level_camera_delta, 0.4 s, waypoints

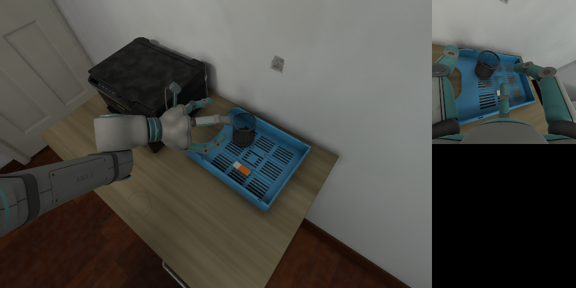R -21 504 400, 85 40 34, 37 -1 -93, 98, tips 0 -109 177, 29 17 179, -29 17 179. Camera 681, -6 83 56, 100 7 0

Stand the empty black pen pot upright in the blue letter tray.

done
